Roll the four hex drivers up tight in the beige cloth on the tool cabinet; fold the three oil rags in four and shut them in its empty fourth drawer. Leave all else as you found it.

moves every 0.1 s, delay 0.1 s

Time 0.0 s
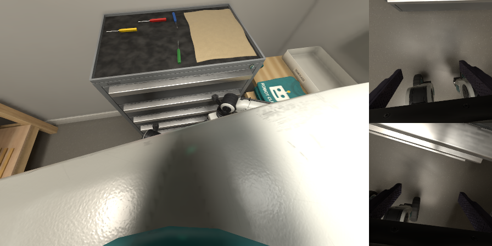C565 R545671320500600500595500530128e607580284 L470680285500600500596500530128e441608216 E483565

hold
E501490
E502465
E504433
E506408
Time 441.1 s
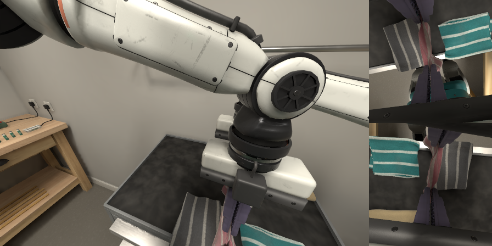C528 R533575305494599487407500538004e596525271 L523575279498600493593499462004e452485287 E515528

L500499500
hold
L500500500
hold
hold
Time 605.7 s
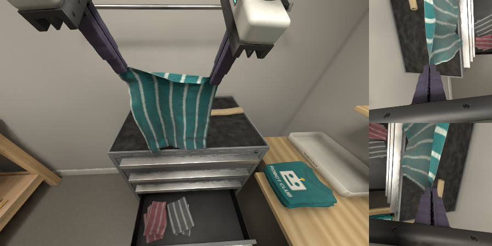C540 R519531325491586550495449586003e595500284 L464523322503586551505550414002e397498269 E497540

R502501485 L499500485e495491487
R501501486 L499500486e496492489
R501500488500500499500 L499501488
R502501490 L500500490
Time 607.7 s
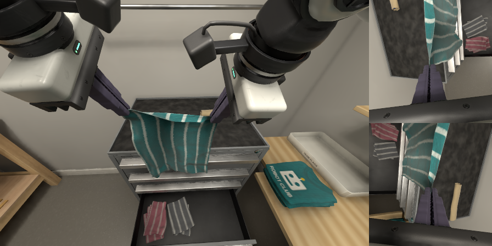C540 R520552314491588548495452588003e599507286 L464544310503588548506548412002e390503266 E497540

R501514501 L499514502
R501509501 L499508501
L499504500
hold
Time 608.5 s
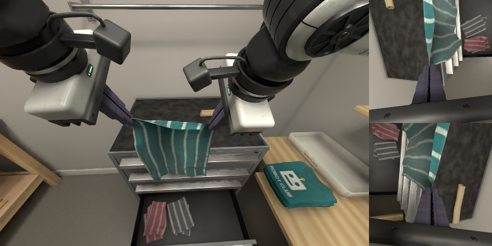C540 R520557314491588548495452588003e600509287 L464549310503588548505547412002e389505267 E497540

R501502505 L499501506
R500503512 L499502512
R500503518499500499500 L498502519
R500504521e498502502 L498503522
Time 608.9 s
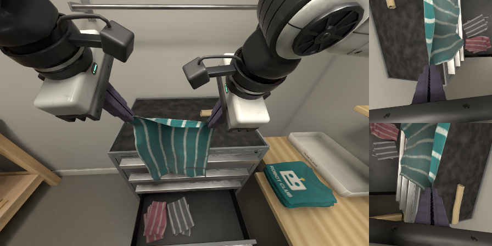C540 R519558318491588547495453588003e599510288 L464550315503588547505547412002e390506268 E497540

R500504521 L498503523
R500504521 L498503523
R500504521 L497503523
R500505521499501499500 L497503523e504501505
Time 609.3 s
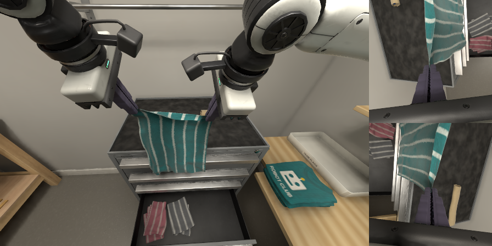C540 R519559327491588546494453588003e598512289 L463551325503588547505547412002e391508271 E497540

R500504521 L498503523e505500505
R500504522 L498504523
R500505522 L498504523500499500500
R500505522 L497503523
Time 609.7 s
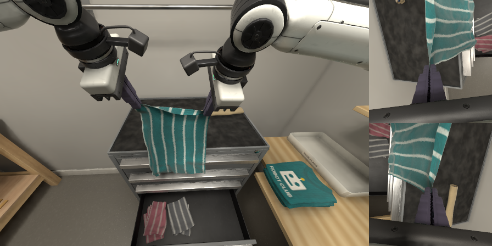C540 R518561336492589546495454589003e596514291 L463553335503588547506547412002e394509273 E497540

R500505521501500500500 L497504523501500501500
R500505521502500500500 L498504524502500501500
R501505522502500499500 L498504524503500501500
R501505522502500499500 L497504524
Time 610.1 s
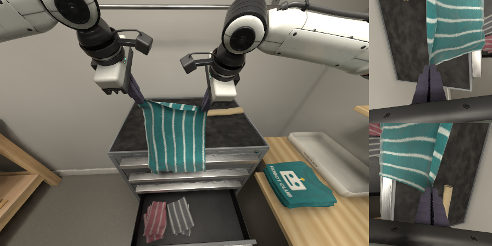C540 R518562344492588547495453588003e595515292 L462554343503588548505548412002e395511276 E497540

R500505522 L497504523502499500500
R500506522502500500500 L497504523503499500500
R500506522503501500500e495502503 L497505523e506502505
R501506522e494501503 L497505524502500501500e507501505
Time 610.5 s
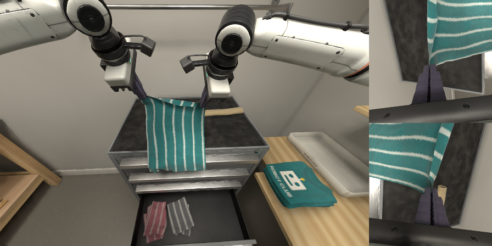C540 R517564354491586550495450586003e592517294 L462556354503586551506550414002e398513279 E497540

R501506522502500499500 L497505524502500501500
R501507522502500499500 L497506523503500501500
R501507522502500499500 L497507523
R500507521502500500500 L497507523503499500500
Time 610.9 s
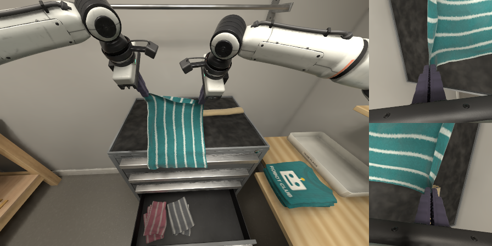C540 R517566362492585551495448585003e590518296 L461558362502585553505552415002e401514281 E497540

R500508521503501500500 L497507522
R501509521 L497508522503500501500
R501509521502500499500 L497509522
R501509521502500499500 L497509522502499501500
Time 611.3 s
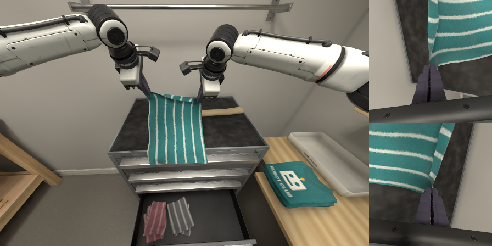C540 R516569372491584554495446584003e586522298 L461561373503583555505555417002e405517285 E497540

R501510521503501500500 L497510522503499501500
R501510521 L497510522e508504505
R501511520502500499500 L497511522503500501500
R501509516502500499500 L497509518
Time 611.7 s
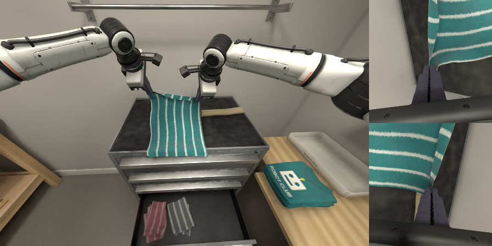C540 R516573381491582556495443582003e583525300 L460565382502582558505557418002e409520287 E497540

R501506511 L497506512
R502504506 L497503506501499500500
hold
R502502501 L498501501
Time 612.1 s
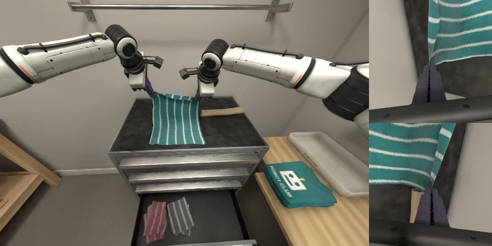C540 R515575384491582557495442582003e581526300 L460567385502581559505558419002e410521288 E497540

hold
hold
R502501498 L498501499
R503502496501500500500 L499501495
R504502492e509498497 L499501489501500501500
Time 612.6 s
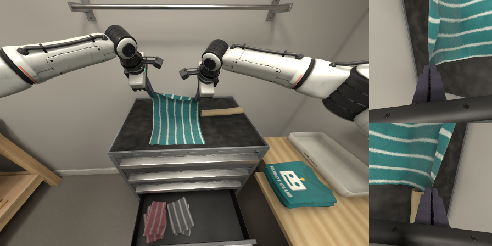C540 R515575383491581557495442581003e582526300 L460567384502581559505558419002e409521288 E497540

R504503488e508496497 L500501485502500501500
R503503487501501499500 L499501483
R503504487502501499500 L499502483501499501500
R503505488502500499500 L500503484502499501500
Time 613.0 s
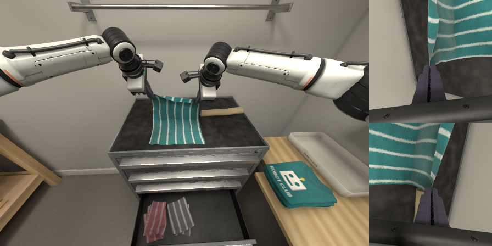C540 R516575378491580559495440580003e587525299 L461567377502580560505560420002e404521285 E497540

R503506488502500500500 L500504484502500501500
R503507488502500500500 L499506484502500501500
R503507489503500499500 L499508485502500500500
R502508489503501499500 L499511485503499500500e490501494
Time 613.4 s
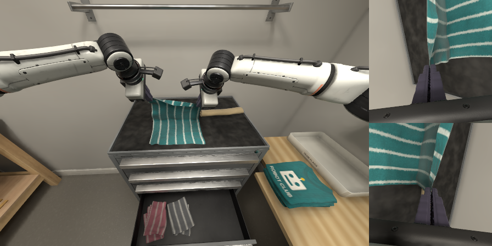C540 R517577373491578562495437578003e591526297 L461569370501578563504563422002e399521283 E497540

R502509489502501500500 L498512486503499501500
R502509489503500500500 L499511486503500501500
R502509489503500499500 L500511486502500501500
R502510490503501499500 L499511486503500501500
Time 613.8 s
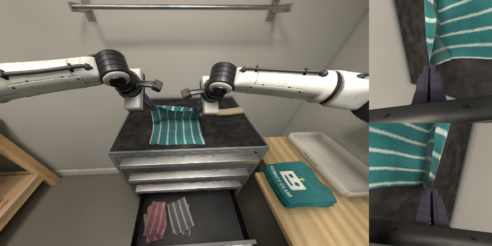C540 R517581368491575566495434575003e593528296 L461574364501575566504566425002e396523280 E497540

R502509490503501500500 L499512486503500500500
R502510490503500500500 L500512487503499500500
R502510490503500500500 L500512487503499501500
R502511491503500500500 L499513487504500501500
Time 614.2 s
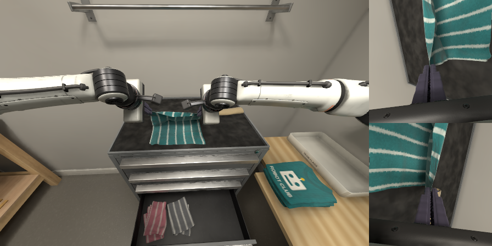C540 R517584364491572569496431572003e595529296 L462578359501572569504569428002e393525279 E497540

R502511491503500500500 L499514487504500500500
R502510491504500499500e503504499 L499513488503500500500
R502511491504501499500e501503500 L500513488503499501500
R502511491503501500500 L500514488503499501500
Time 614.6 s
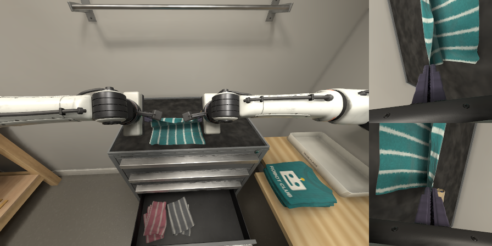C540 R517588359490568573495426568003e597532295 L462583352501568574504574432002e391529278 E497540

R502511491503500500500 L500514488503500501500
R502511491503500500500 L499514488504500500500
R502511491503500500500 L499515488504499500500e498507500
R502512492503501499500 L499515489503499501500
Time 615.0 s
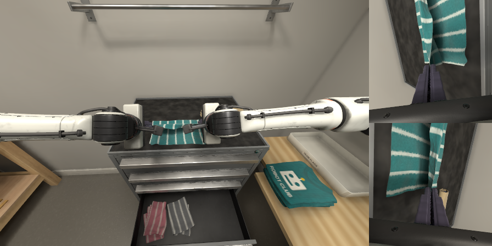C540 R518592355490564576496423564003e598535295 L462589347501563577504577437002e390532278 E497540

R502511492503501499500 L500514490503500501500
R501509494502500500500 L499512492
R501506497502500500500 L499507495
R502503499 L499504498501499501500
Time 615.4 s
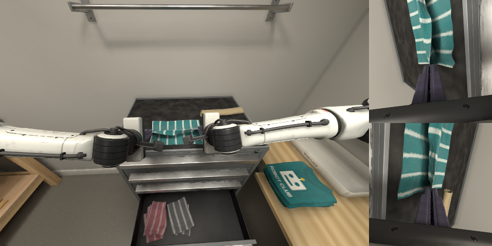C540 R518596352490561578496421561003e598538295 L462594343501560580503580440002e390535278 E497540

hold
L499502500500500500500
R501501500
hold
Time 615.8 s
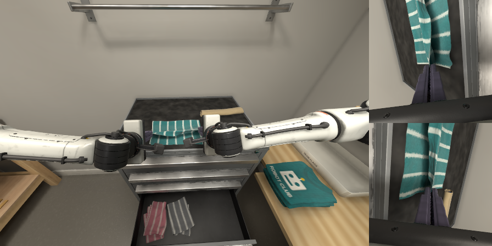C540 R518596352490561579496421561003e598538295 L462595343501560580503580440002e390536278 E497540

hold
R501502500 L499502499
R501504499 L499504498
R501506498 L499507497501499501500
R501508497501500500500 L499510496
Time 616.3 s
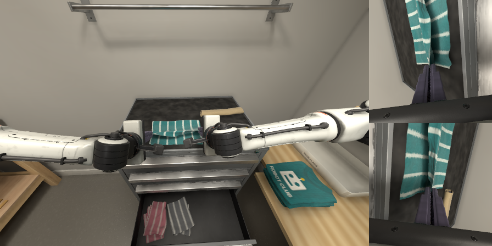C540 R518597351490561579496421561003e598538295 L463595343501560580503580440002e390536278 E497540

R501509496 L499511495501500500500
R502509496502501499500 L499510495501500500500
R502509496 L499511496
R502509497501500500500 L499511496501500501500
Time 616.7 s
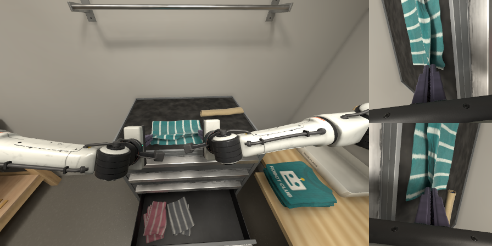C540 R518600350490559580496419559003e598541295 L462599341501558581503581442002e390539278 E497540

R501507498501500500500 L499508497
L499505497
R501503499
R502502500500500500511 L499502500500499500512
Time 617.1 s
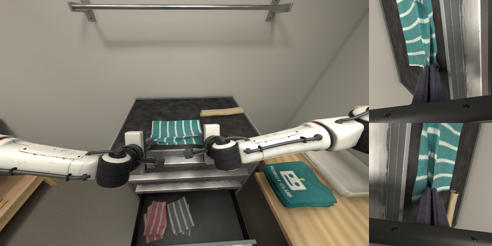C540 R518602349490558581496419558003e597543295 L463602339501557582503582443002e390541279 E497540

hold
hold
R501501500500501499500 L498501500
hold
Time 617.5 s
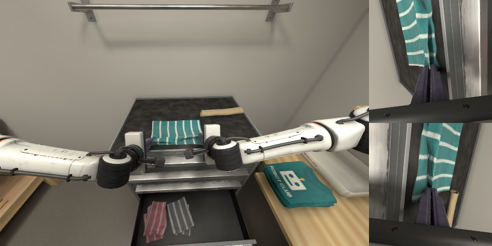C540 R519602349490557581497418557013e598543295 L462602340500557582504582443014e390542279 E497540

hold
hold
hold
R499503500499499500508 L500501501500500500507
R499501501 L500499502
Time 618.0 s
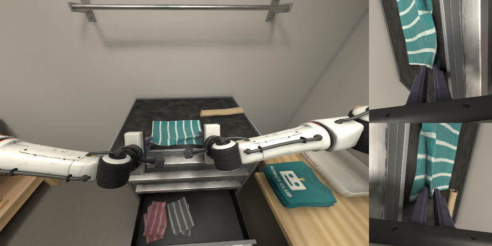C540 R519602349490557581496418557013e598543295 L462602340500557582504582443014e391542279 E497540

R499499502499500500513 L500498503500500500513
R499498503 L501498503
R499497503500500500511 L500499502
R499500502 L500498503
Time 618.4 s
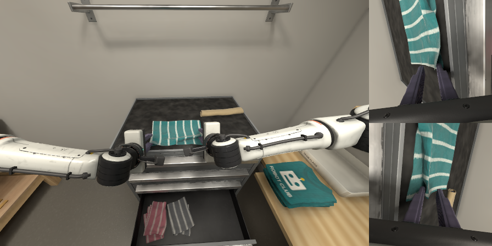C540 R519600350491557581496418557028e598542295 L462600341500557582503582443027e390541279 E497540

hold
R500500501
hold
hold
R500500498 L501500498
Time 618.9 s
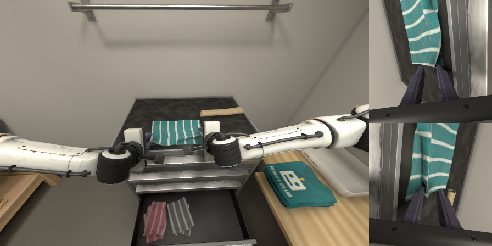C540 R518600350490558581496418558028e598542295 L462600341500557582504582443027e390541279 E497540

R500500495499500500500 L501500496499500500503
R500499492e502496500 L501499493
R501497490498500500504e501494500 L500498491e499497499
R500496492495500500500e501495500 L499498492499500500500e499495499
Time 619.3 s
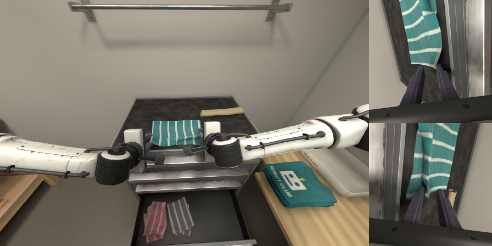C540 R519600348490559580496419559028e598540295 L462599339500558582504582443027e390540278 E497540

R499496495492500499507e500489500 L498496495498501500504e499497498
R499495498487500498500 L496495498494502501500e492490493
R498492499484501498504 L495492499490503500505e490482490
R498492499482501499500 L493488501488504500500
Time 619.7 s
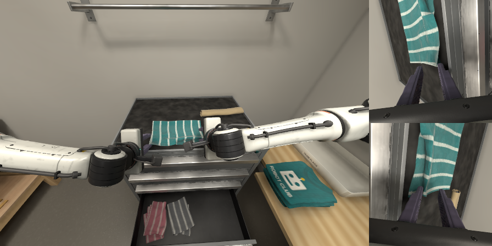C540 R518598346491568573495427568035e598536295 L461598337501561579502579439034e389538277 E497540

R497492500482500499503 L492484502487504500504
R497495500482500499500 L493483503487504500500
R498499499482501499500 L494484504487504500503
R498501501483501498500 L496486505488505501500
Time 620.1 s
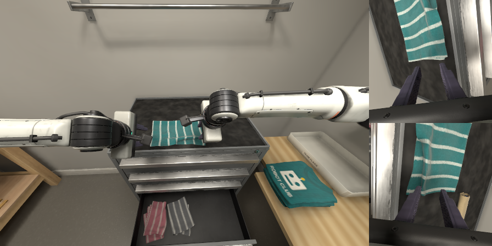C540 R517594346494585552494448585042e595530296 L458591338505575566498566425043e384528272 E497540

R498502502483500498500 L498489506489506502503
R498503503483500499500 L498492506489507503500
R498503504483500499503 L498492507489508503503
R498504504483500498500 L498492509489508503500
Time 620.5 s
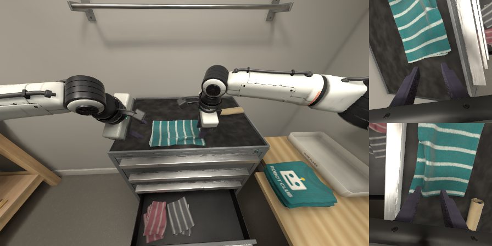C540 R517595347496596527494472596042e588530299 L457586340508585551490552415049e385523271 E497540

R498504503483501498500 L497492510490508504500
R499504502487501499500e479501506 L497493510490508504500
R500505501491500499500 L497494510490508504505
R501507501 L497496511490508504500
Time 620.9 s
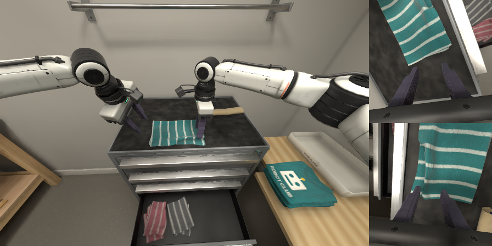C540 R516597348499600501494498600045e576532302 L456582345509594533475534410057e392521277 E497540

R500510502499500500500 L497497512491507503500
R500508502 L498497509493505502500
R500505501 L499498506496504502500
R500502500
